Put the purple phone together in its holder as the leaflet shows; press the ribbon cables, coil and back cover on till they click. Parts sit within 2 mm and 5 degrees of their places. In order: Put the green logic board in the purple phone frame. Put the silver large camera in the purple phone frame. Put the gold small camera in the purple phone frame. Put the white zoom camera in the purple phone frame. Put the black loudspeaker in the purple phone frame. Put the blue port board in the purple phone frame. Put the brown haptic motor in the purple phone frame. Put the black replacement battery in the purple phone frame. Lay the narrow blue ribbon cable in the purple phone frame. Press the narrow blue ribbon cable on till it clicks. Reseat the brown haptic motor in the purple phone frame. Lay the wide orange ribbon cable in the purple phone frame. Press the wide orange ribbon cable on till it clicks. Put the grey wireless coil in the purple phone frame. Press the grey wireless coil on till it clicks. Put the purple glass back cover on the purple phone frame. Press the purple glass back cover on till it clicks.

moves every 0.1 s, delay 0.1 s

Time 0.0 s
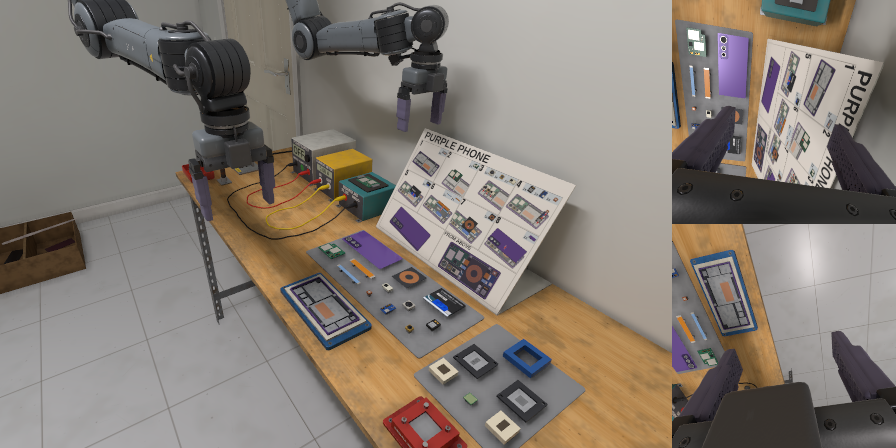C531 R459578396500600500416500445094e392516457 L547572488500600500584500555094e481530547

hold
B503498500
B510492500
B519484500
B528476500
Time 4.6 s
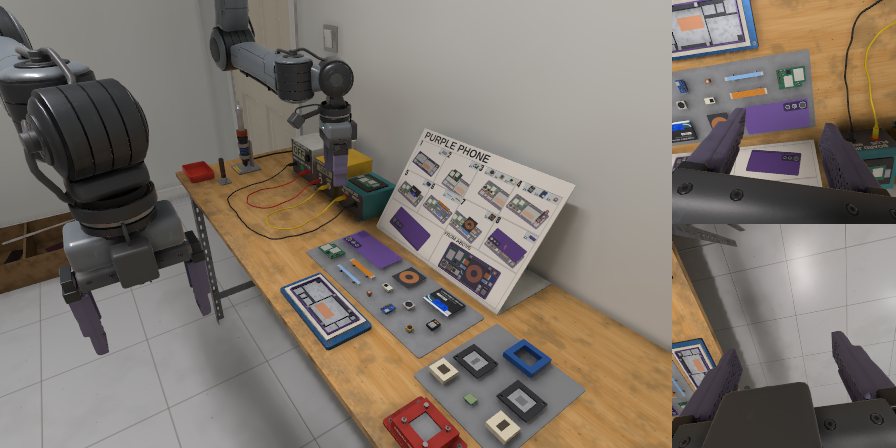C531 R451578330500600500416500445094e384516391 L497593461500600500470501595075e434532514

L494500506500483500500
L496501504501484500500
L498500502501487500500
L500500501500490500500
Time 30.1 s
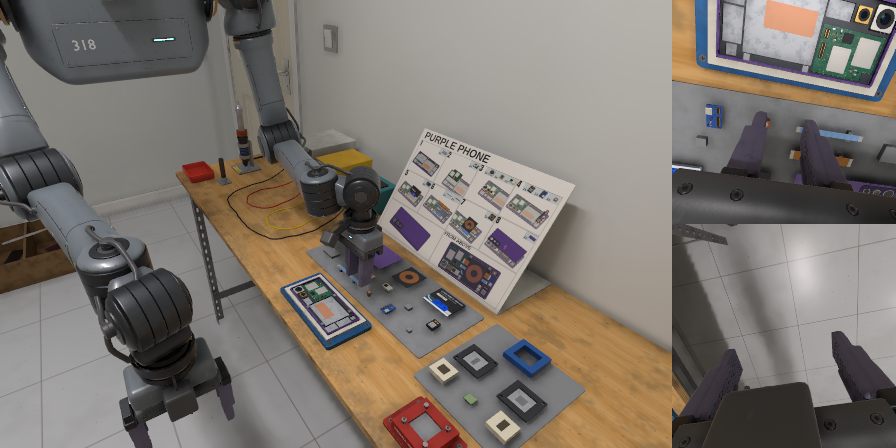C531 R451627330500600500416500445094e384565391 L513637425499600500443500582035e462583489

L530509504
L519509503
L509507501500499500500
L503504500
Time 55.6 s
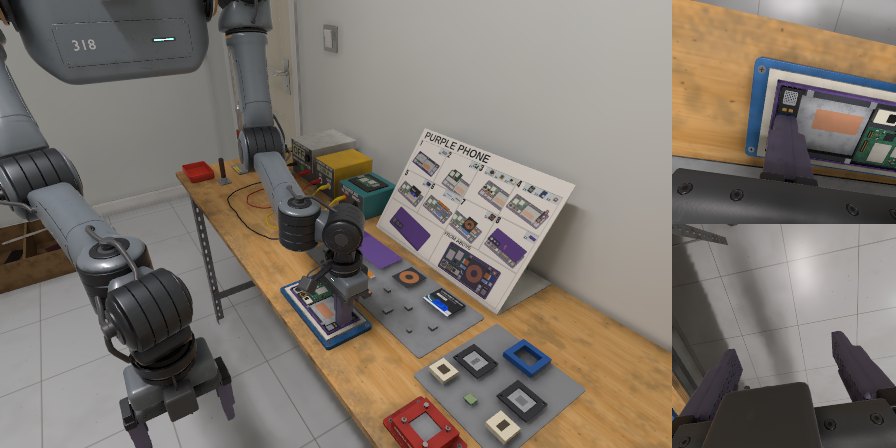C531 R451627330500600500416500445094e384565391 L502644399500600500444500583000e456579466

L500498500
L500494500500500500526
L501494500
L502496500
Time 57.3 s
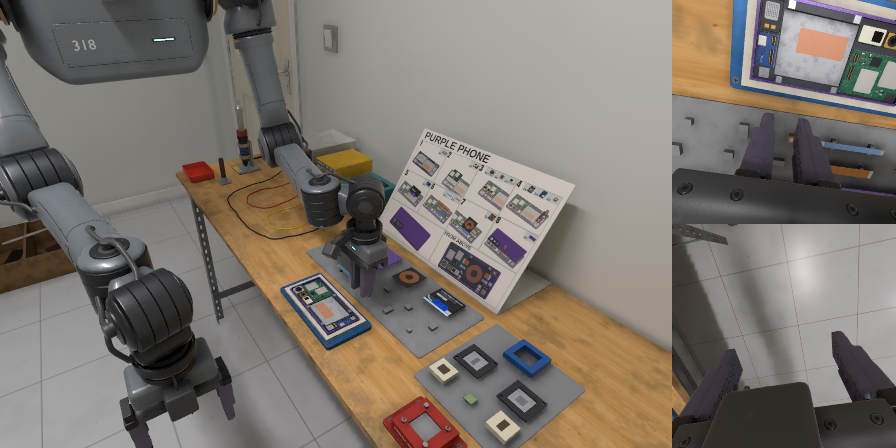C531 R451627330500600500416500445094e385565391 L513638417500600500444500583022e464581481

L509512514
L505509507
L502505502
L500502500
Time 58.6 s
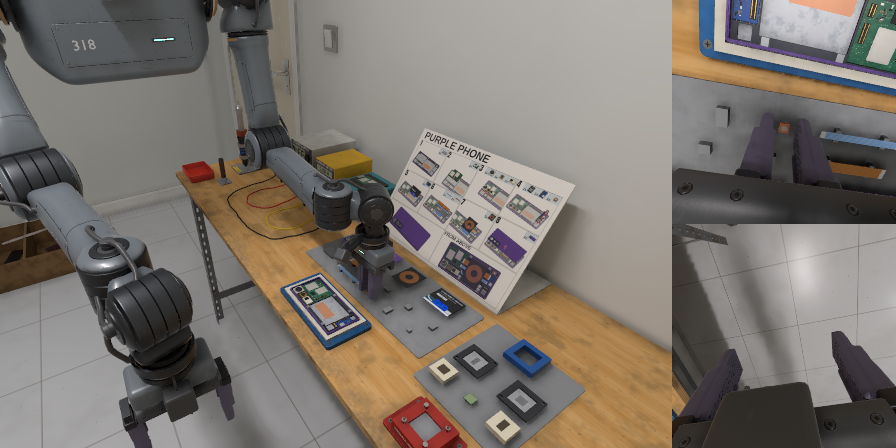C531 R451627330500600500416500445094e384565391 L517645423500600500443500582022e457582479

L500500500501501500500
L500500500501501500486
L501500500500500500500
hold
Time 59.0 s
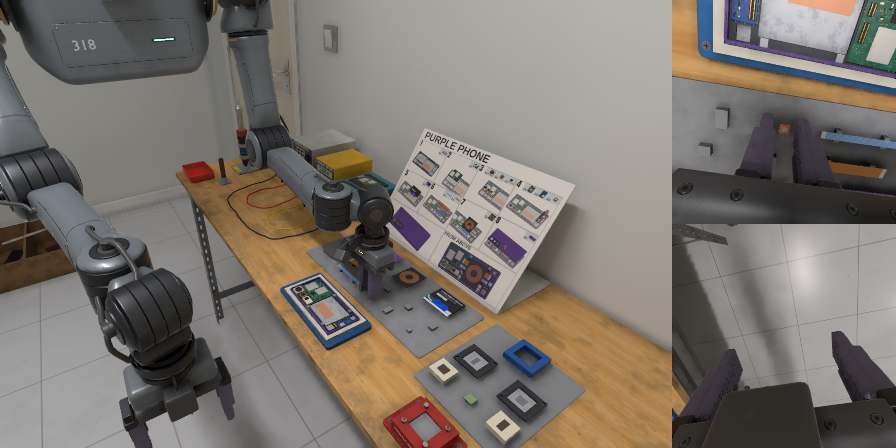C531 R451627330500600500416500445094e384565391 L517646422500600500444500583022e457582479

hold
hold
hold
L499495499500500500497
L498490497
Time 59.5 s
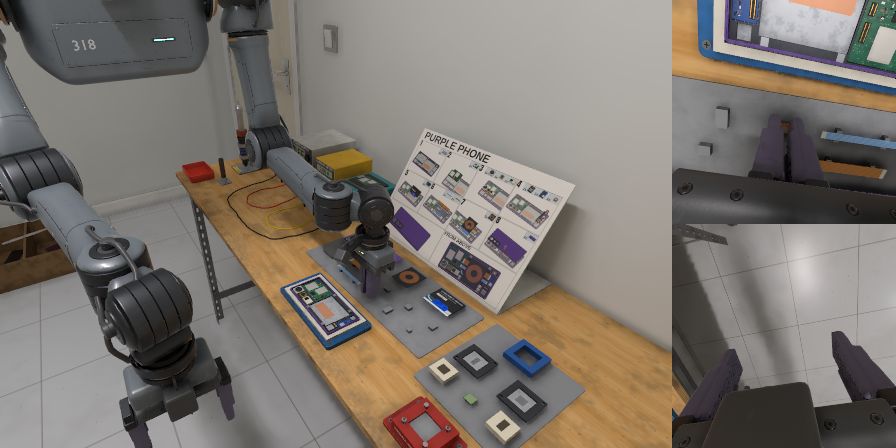C531 R451627330500600500416500445094e384565391 L517645422500600500443500582009e457582479

L495486490
L491484480
L485488469
L482496464
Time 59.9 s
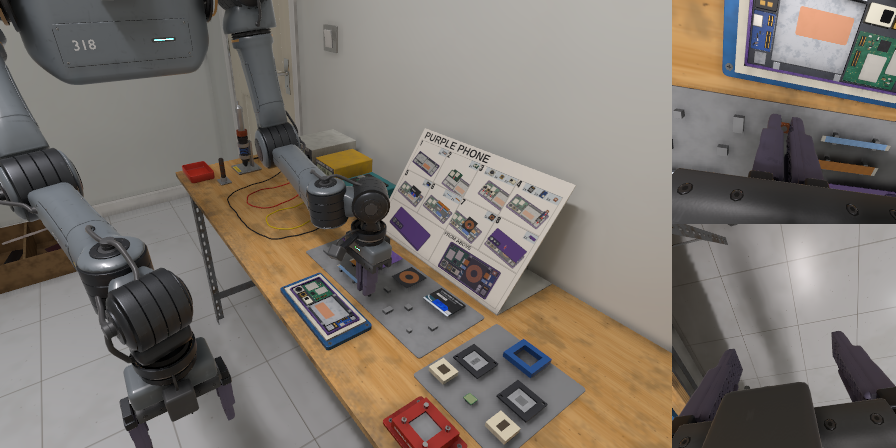C531 R451627330500600500416500445094e384565391 L514639416500600500443500582009e462581480

L483504468
L488509477
L493510487
L497508495
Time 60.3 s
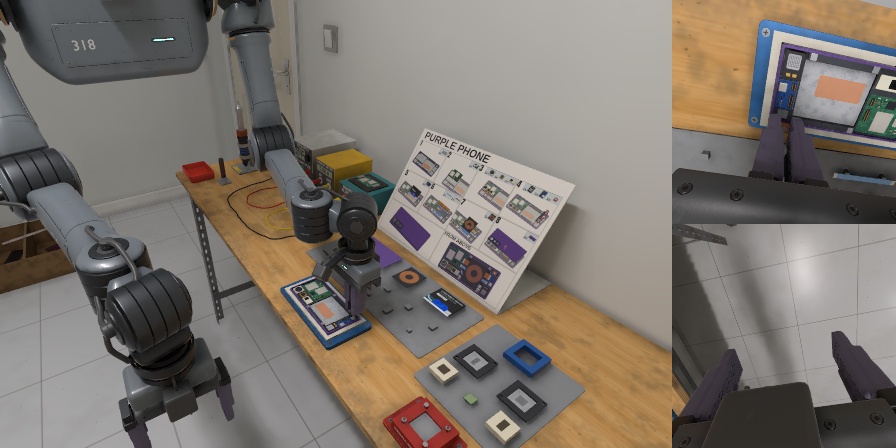C531 R451627330500600500416500445094e384565391 L508641403500600500444500583009e461579470

L499504499
hold
hold
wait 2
L500502500
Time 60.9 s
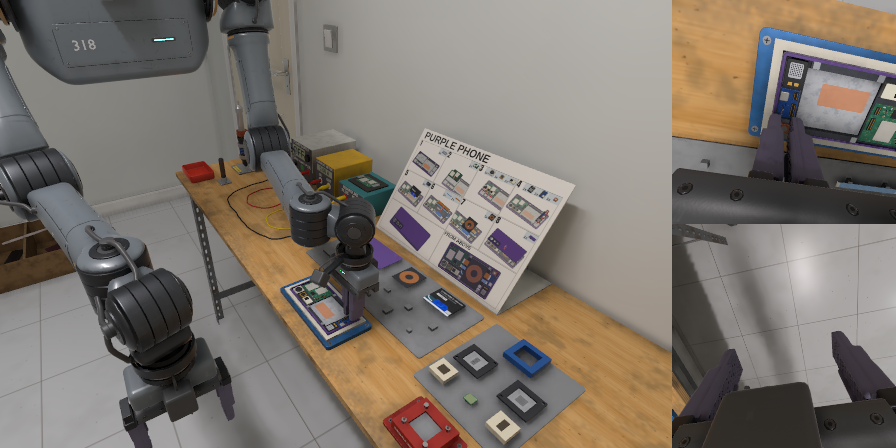C531 R451627330500600500416500445094e384565391 L507643403500600500443500582009e458579468

L500503499
hold
hold
hold
hold
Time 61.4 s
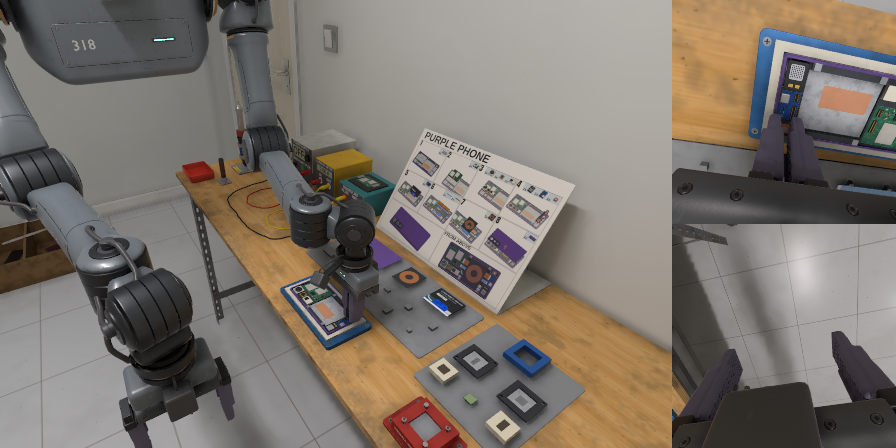C531 R451627330500600500416500445094e384565391 L507644402500600500443500582009e458579467

hold
L500500500500500500506
hold
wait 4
L500497500
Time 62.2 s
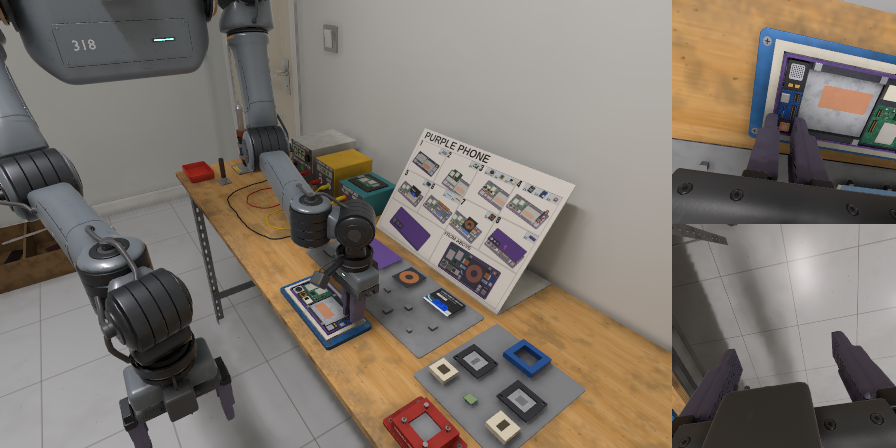C531 R451627330500600500416500445094e384565391 L507644402500600500443500582015e458579467

L500495500500500500485
L499495500503500502500
L498496501507500505500
L498497501510500507500
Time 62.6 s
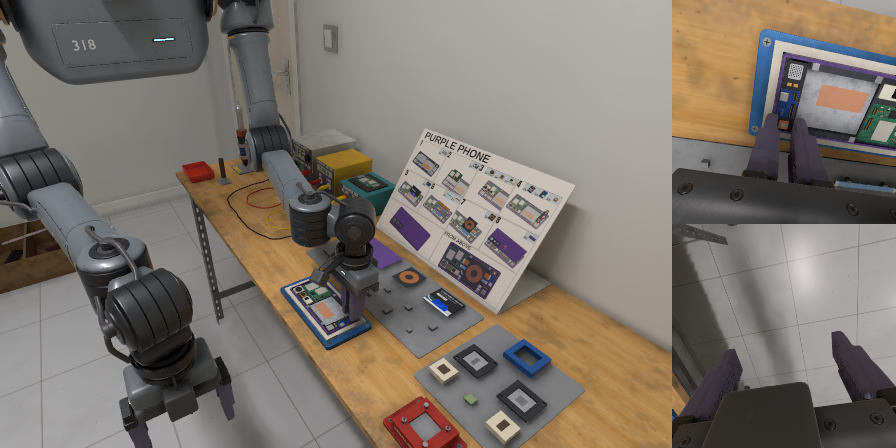C531 R451627330500600500416500445094e384565391 L507642402499600502443498582015e461579468

L497497501513500508500
L495498501514500509500
L495499501514500509500
L496501500512500508500
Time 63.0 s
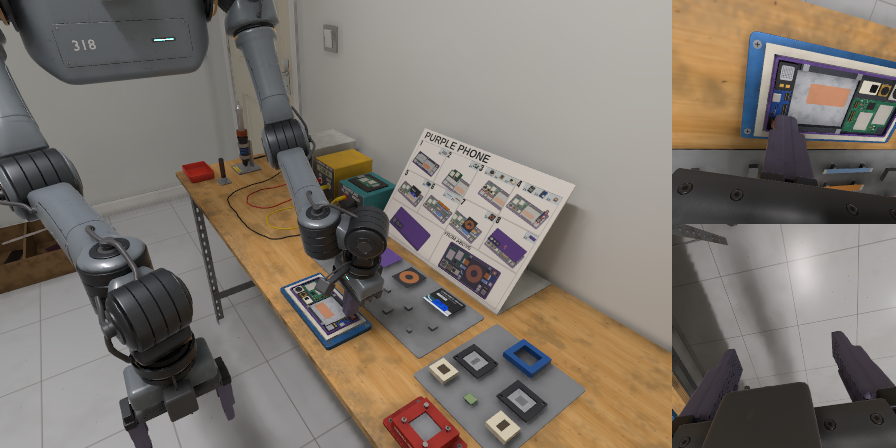C531 R451627330500600500416500445094e384565391 L505641403487597520445476580000e471574461

L497502500508500506500
L498504500
L499506501
L500505500500500500500
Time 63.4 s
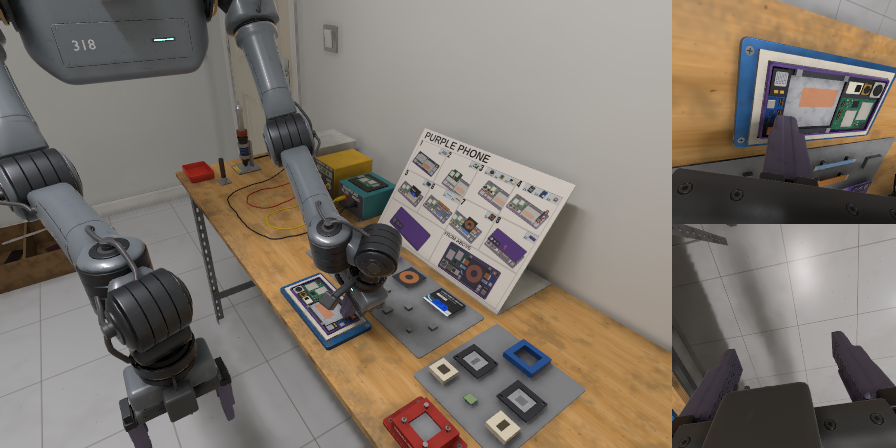C531 R451627330500600500416500445094e384565391 L504642403478592532448461576000e473569453

L500503500
L500501499
L500501499
L499501498
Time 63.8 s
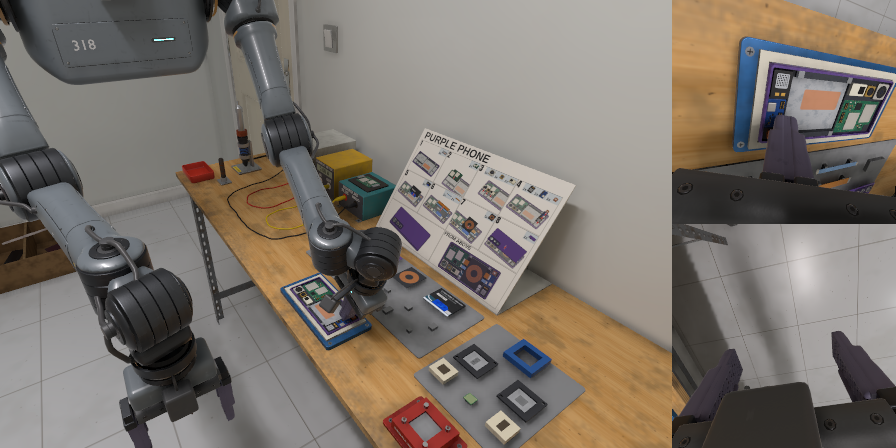C531 R451627330500600500416500445094e384565391 L504643403478592532448461576000e472568452

hold
L499501498
L499502498
L499503498
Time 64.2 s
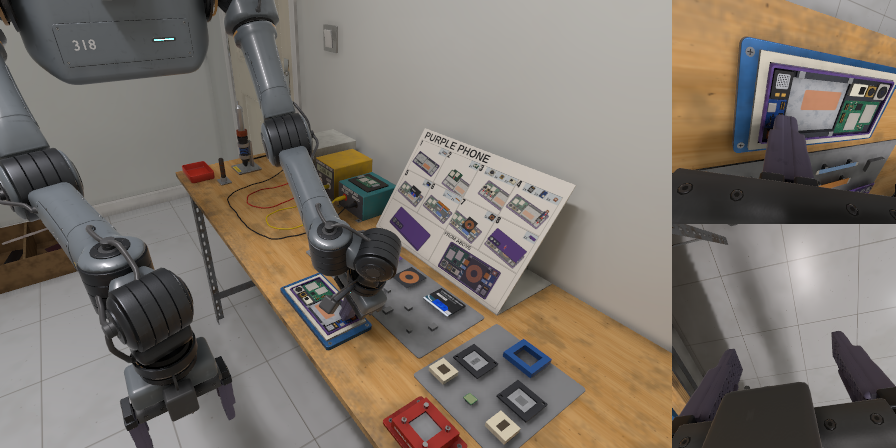C531 R451627330500600500416500445094e384565391 L504644403478592533448461576000e472568452

L499502498
L499497498
L499493498
L500494499496500498500
L502496500493500496518
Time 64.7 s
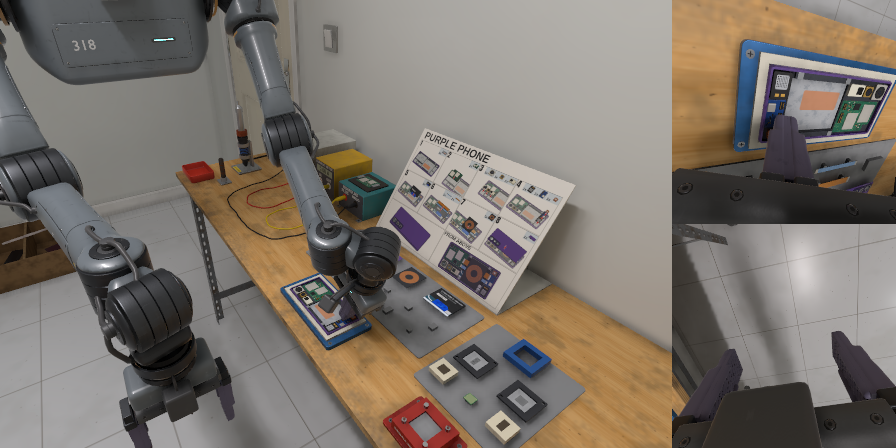C531 R451627330500600500416500445094e384565391 L504642402478592532448461576000e473568452

L503499501490500494500
L504500499487500492500
L504500499486500491500
L504500499486500491500
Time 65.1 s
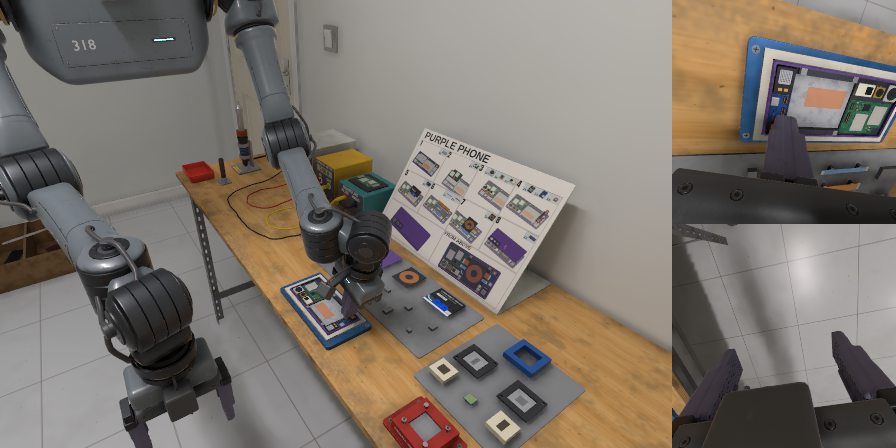C531 R451627330500600500416500445094e384565391 L505641402487598518445478580000e470574461

L505501500488500492500
L505501501492500494500
hold
L501500500
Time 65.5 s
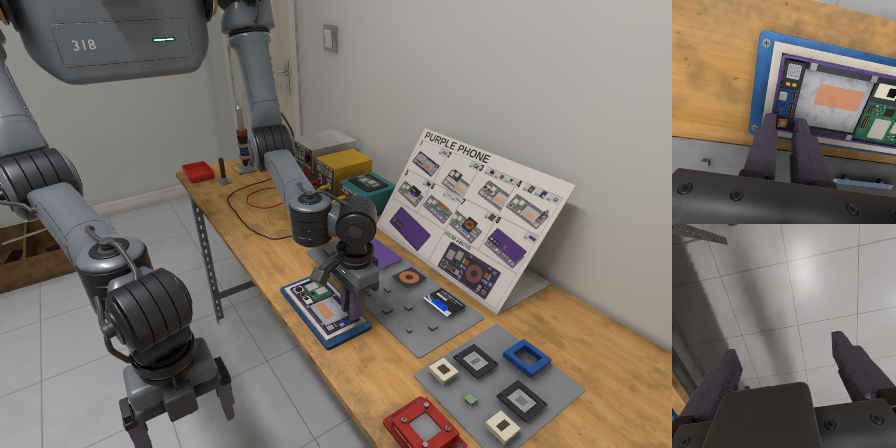C531 R451627330500600500416500445094e384565391 L507641402499600501443499582018e460579468

L500500500500500500500
hold
hold
hold
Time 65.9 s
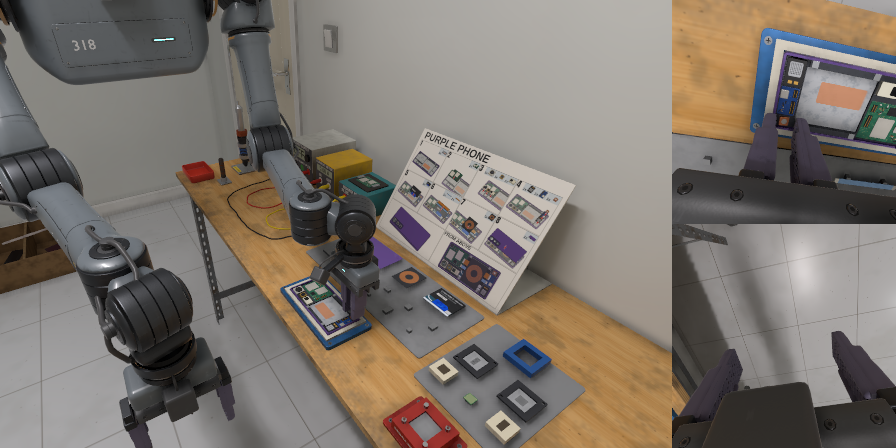C531 R451627330500600500416500445094e384565391 L507641403500600500443500582018e460579468

hold
L503495500
L508490502500500500540
L520488505500500500540
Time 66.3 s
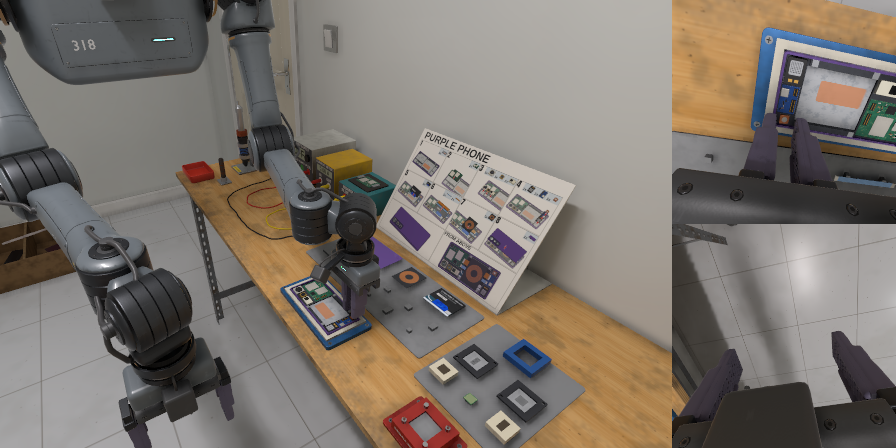C531 R451627330500600500416500445094e384565391 L508640403500600500443500582018e461579469

L531489507500500500540
L540493509500500500540
L546497511500499500540
L548500512500499500532
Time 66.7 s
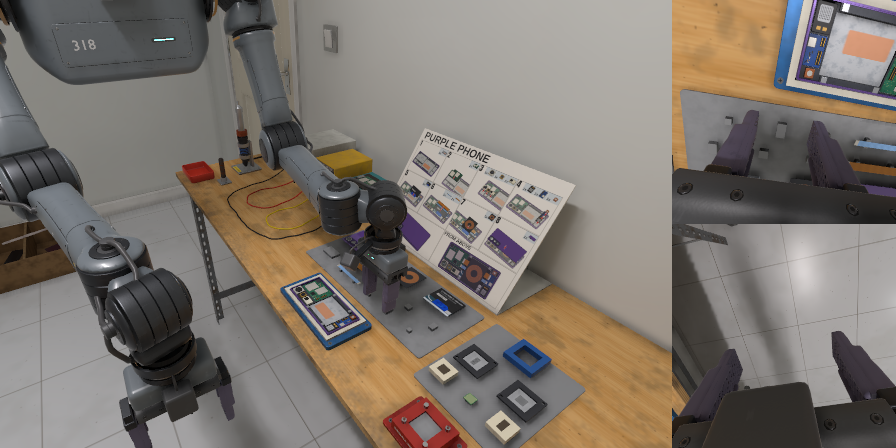C531 R451627330500600500416500445094e384565391 L523636407500600500443500582058e468577469

L549502512
L549505511
L547507511
L540509510
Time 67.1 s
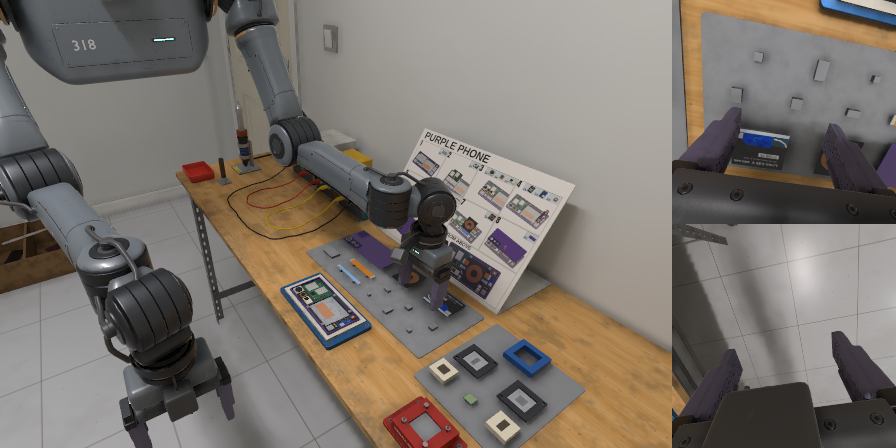C531 R451627330500600500416500445094e384565391 L544638412499600500443499582083e475573462

L531511508
L519510504
L509508502500499499500
L504504501
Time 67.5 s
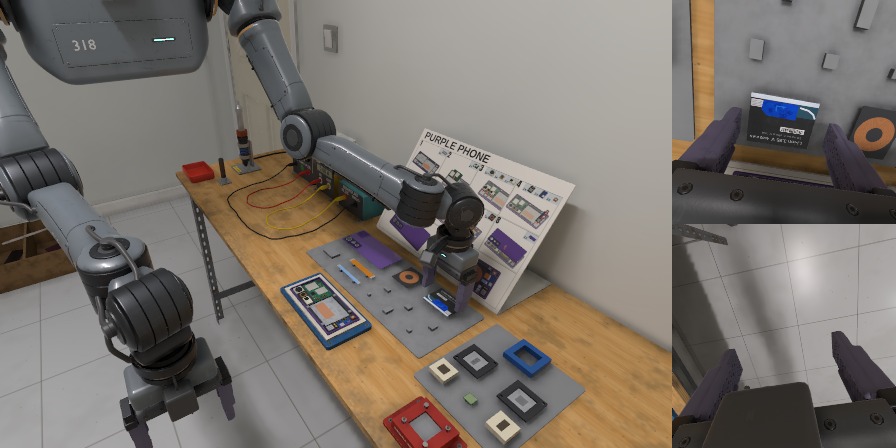C531 R451627330500600500416500445094e384565391 L556642416500600500443500582083e483567458

L501501500
hold
hold
hold
L500503499
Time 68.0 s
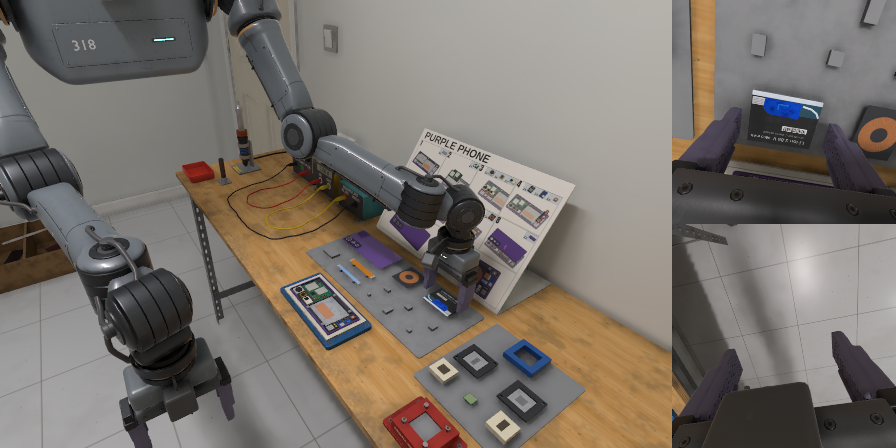C531 R451627330500600500416500445094e384565391 L557643416500600500442500581083e483566457

L500506499
L499507499
L500506499
L500503500
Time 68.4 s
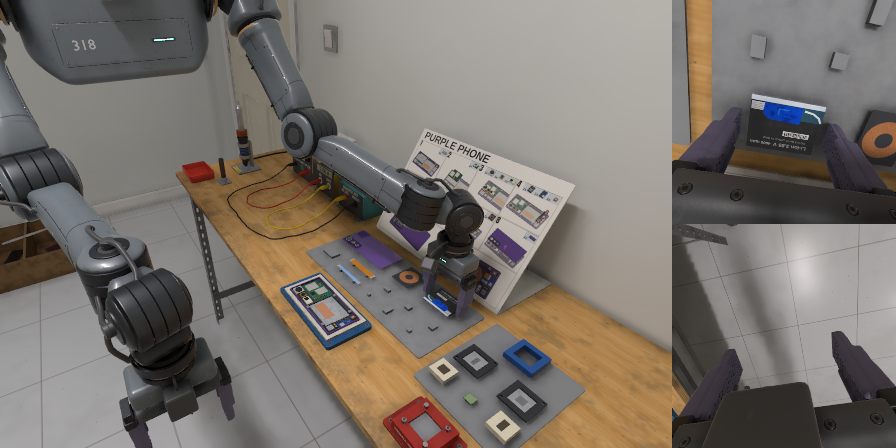C531 R451627330500600500416500445094e384565391 L556645415500600500442500581083e484566456

hold
hold
L500501500500500500484
hold
